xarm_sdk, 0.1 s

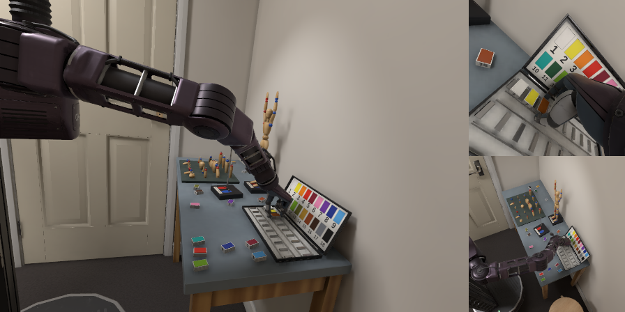R 657 -200 19, 0 0 -100, 97 -25 0, 20, tips 13 16 104, 13 60 105, 6 38 53, -8 35 47, -18 35 43. Base. Camera 177 -667 345, 52 83 -22, 86 -50 12
arm.set_servo_cartesian([657.0, -199.6, 19.4, 179.9, 0.0, 75.5])
arm.set_gripper_position(213)
arm.move_thumb(12.7, 16.2, 104.5)
arm.move_index(12.5, 60.1, 105.4)
arm.move_middle(5.7, 38.0, 53.0)
arm.move_ring(-8.4, 34.9, 47.2)
arm.move_little(-18.1, 34.8, 42.9)
base.move(0.0, 0.0, 0.0)

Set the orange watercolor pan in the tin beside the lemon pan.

arm.set_servo_cartesian([649.7, -197.7, 31.6, 179.9, 0.0, 75.5])
arm.set_gripper_position(277)
arm.move_thumb(12.3, 11.9, 104.5)
arm.move_index(12.5, 65.8, 105.4)
arm.move_middle(5.7, 36.4, 58.6)
arm.move_ring(-8.4, 33.9, 51.7)
arm.move_little(-17.6, 32.8, 45.9)
